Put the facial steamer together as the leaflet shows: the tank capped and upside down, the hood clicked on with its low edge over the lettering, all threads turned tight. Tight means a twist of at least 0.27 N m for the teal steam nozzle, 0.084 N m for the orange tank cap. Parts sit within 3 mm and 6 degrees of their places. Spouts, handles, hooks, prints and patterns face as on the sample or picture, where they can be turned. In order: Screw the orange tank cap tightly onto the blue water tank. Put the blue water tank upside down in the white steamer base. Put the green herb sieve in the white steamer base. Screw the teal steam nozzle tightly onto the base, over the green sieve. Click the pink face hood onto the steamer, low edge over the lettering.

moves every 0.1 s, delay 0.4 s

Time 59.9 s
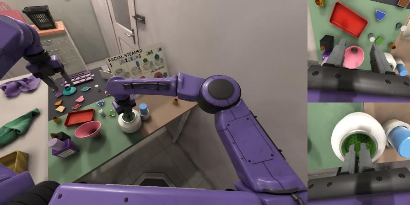C550 R466621328500600500581500559010e544552302 L394581344500600500584500554052e374557269

hold
hold
hold
hold
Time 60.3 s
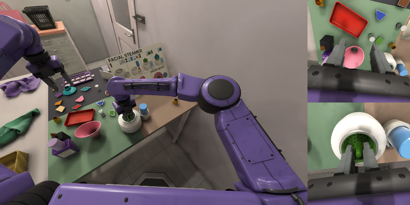C550 R466621328500600500581500559022e544552302 L394581344500600500584500554052e374557269

R500497500
R500493500
R501485500
R502476501
R506466502
R512459504500501500500
R520455506500502500500
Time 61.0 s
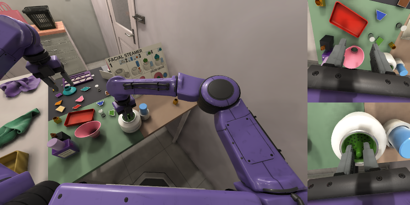C550 R466621328500600499581500559022e544552301 L394581344500600500584500554052e374557269

R529455509500503500500e525479496
R533459510e528482497
R534465510500502499500e528485497 L501500500
R528473508500502499500
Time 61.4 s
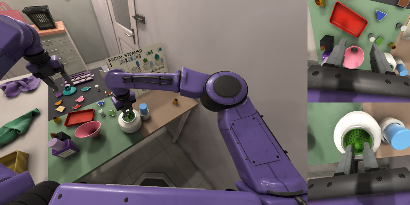C550 R467612328500600499581500559022e546547300 L394581344500600500584500554052e374557269

R520482506
R511489503500501500500
hold
hold
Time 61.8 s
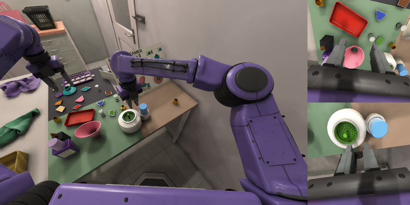C550 R476599331500600500582500557022e554541299 L394581344500600500584500554052e374557269

hold
R501500500
hold
hold
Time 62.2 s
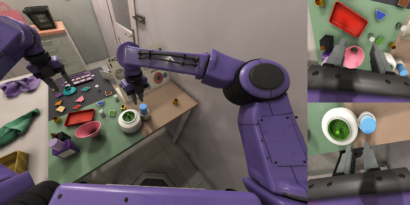C550 R481594333500600500583500555022e558539298 L395581344500600500584500554052e374558269

B508500500
B521500500
B536500500
B548500499
B558500499
B564500500
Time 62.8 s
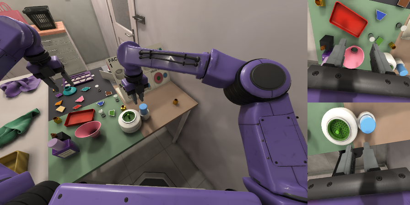C550 R481594333500600500583500555022e558539299 L395581344500600500584499554052e374558269

B565500500
B561500500
B554500500
B543500500
